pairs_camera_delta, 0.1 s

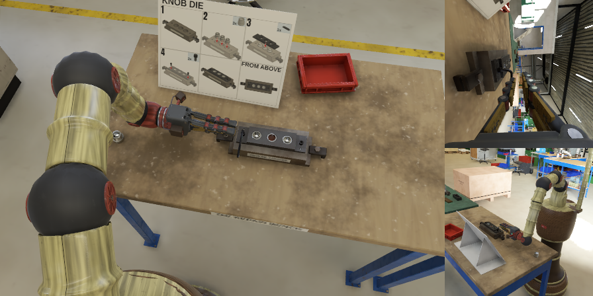R 19 -53 1011, 98 19 -8, 2 -46 -89, 15. Base. Camera 968, -2 -47 -88

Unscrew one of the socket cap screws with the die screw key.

position x=+0 y=-6 z=-12 rotation rx=+5.1 ry=-5.3 rz=+6.9 grip=-15 | base forward=+0 left=+0 turn_left=+0.0
